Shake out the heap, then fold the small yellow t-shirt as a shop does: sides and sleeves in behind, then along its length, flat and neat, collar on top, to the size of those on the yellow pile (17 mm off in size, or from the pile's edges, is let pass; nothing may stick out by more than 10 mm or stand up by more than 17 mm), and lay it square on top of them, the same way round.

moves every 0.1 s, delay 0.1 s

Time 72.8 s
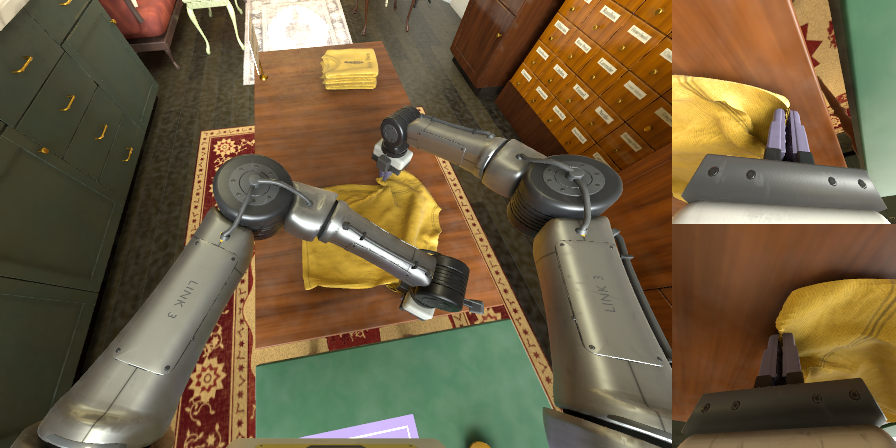C564 R536641361500600500572500430003e580573296 L542642269500600500453500412004e468571295 E500564

R500485502500505500500 L501486499499497500500
R500488503500507500500 L500488498500496500500
R500490503500508500500 L501489498500496500500
R501491504500509500500 L502490499500496500500
R502491505500509500500 L503491499500496500500
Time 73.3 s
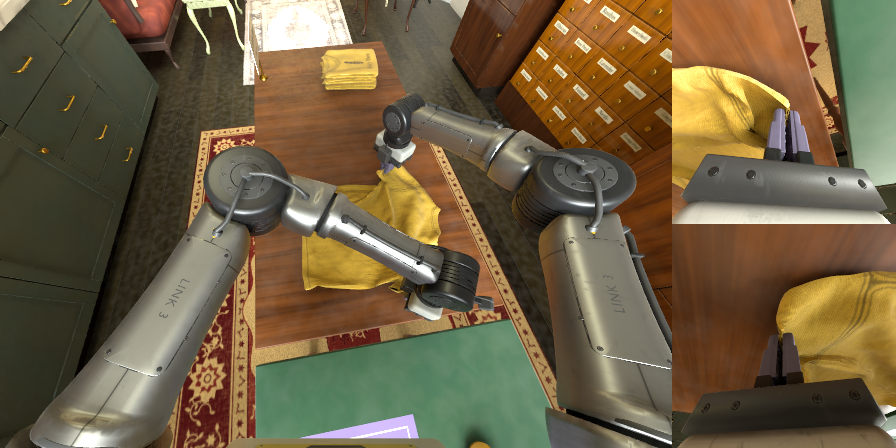C564 R537635362500600500563500422003e580570296 L542635269500600500458500409004e468568295 E500564

R503492507500509500500 L504492498500496500500
R503493507500509500500 L505493498500497500500
R503495505500507500500 L504495499500497500500
R503497504500505499500 L503497499
hold
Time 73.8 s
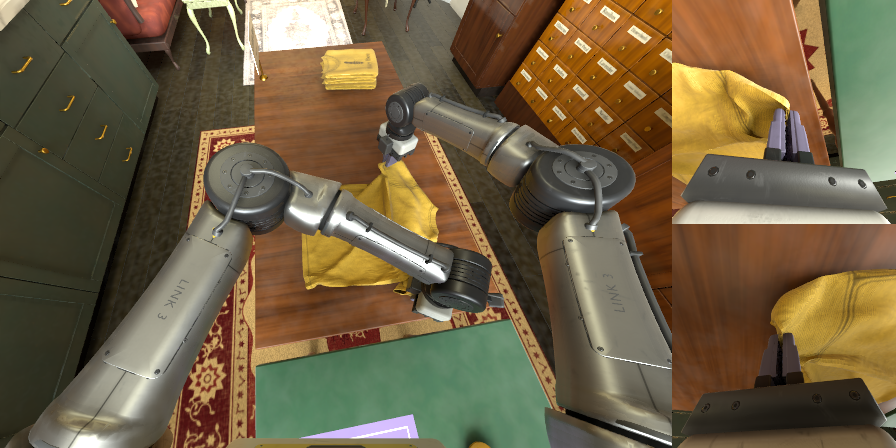C564 R538632365500600500552500414003e579569296 L544632268500600500463500407004e469567295 E500564

R500500501500501500500
L500500500500499500500
hold
hold
hold
R501500502 L501500499
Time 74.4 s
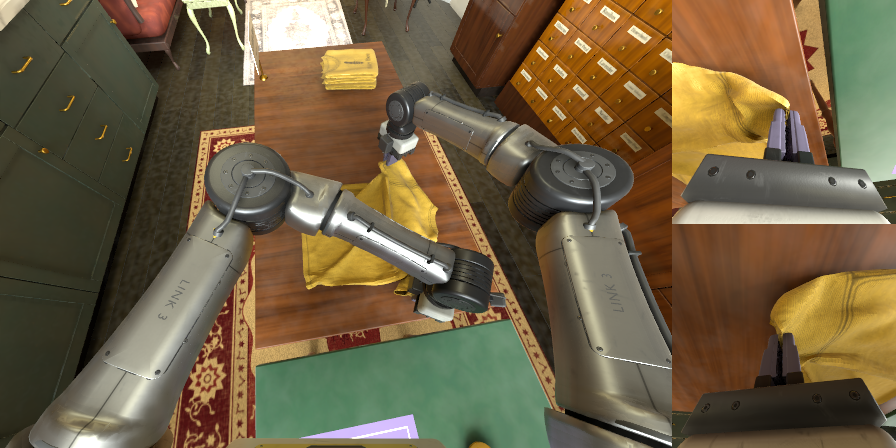C564 R538632365500600500551500414003e578570296 L544632268500600500464500407004e469567295 E500564

R502500504 L502500497
R502499505 L503499496
R502499505 L503499496500501501500
R502499506 L502499497
R502500505 L502499497
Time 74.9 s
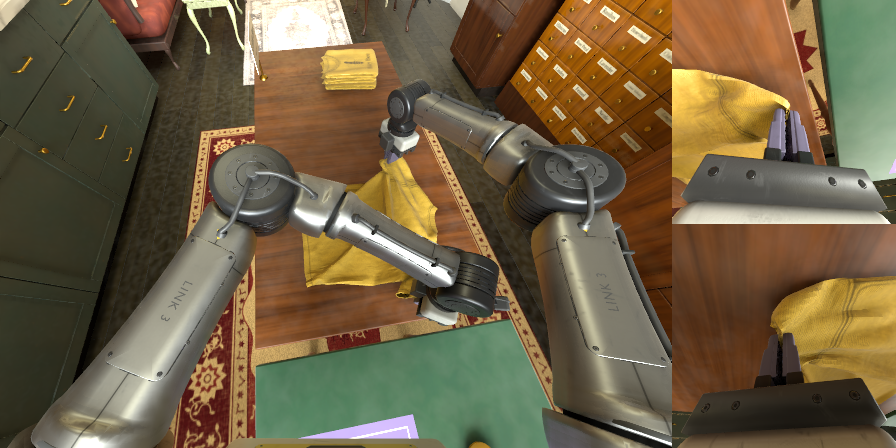C564 R539632368500600500551500414003e576570297 L546632266500600500463499407004e471566294 E500564

R501500503
R500500501
hold
hold
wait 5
R500504500 L500505500
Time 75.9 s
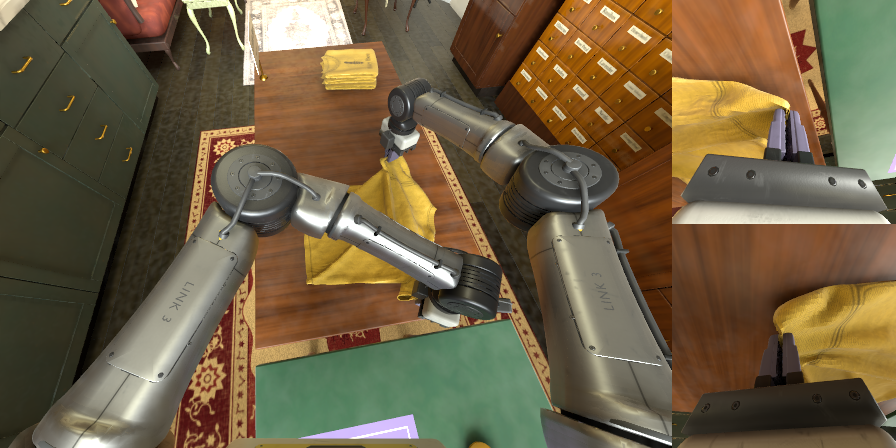C564 R539632369500600500551500414003e576571297 L546632266500600500463499407004e472566294 E500564

R499509501e496503501 L500510499
R499514501e495505501 L499514498e502505500
R498516501 L499516498
R499518501 L499517499501499499500
R499518501 L499518499
